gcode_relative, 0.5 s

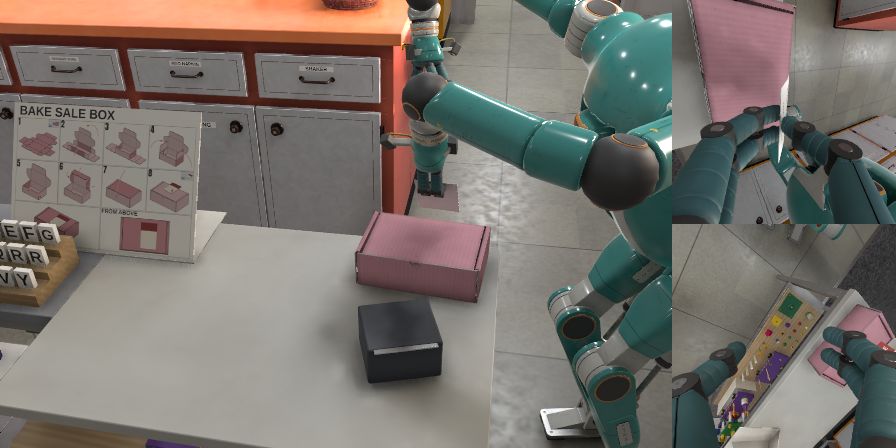R 438 -203 959, -3 34 -94, -38 87 33, 74, tips 0 -46 146, 12 45 147, -12 44 147. L 483 132 967, -17 -44 -88, -31 -83 47, 0, tips 0 5 145, 12 -9 146, -12 -9 146. Base. Camera 692 1195 1600, -2 -83 -55, -100 6 -5

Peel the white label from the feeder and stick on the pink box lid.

T1 G91 G1 X0.0 Y0.0 Z0.0 A0.0 B0.0 C0.0 S73.2
T2 G91 G1 X-3.1 Y-8.8 Z-0.3 A0.3 B-0.2 C-0.5 S0.2
